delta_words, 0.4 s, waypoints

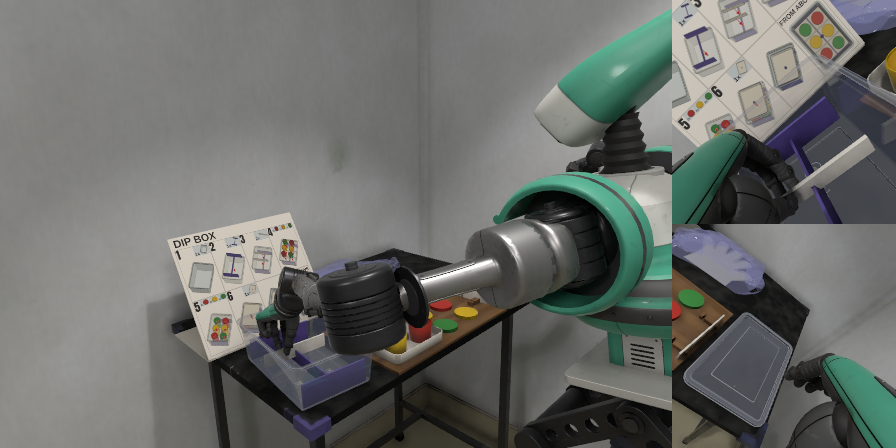R 560 342 1238, 0 100 1, -66 -1 75, 96, tips 15 -12 123, 21 106 124, 4 106 125, -13 107 122, -28 104 102. L -137 504 930, -4 100 4, 53 6 -84, 0, tips 15 -41 124, 24 -55 125, 6 -55 125, -10 -43 56, -22 -42 51. Base. Camera 1341, -1 24 97, 100 5 0

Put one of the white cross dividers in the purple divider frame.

R right 0t500500500i500500500m500500500r500500500l500500500 L down 3t501483493i498509497m500510495r500500500l500500500 B500500500
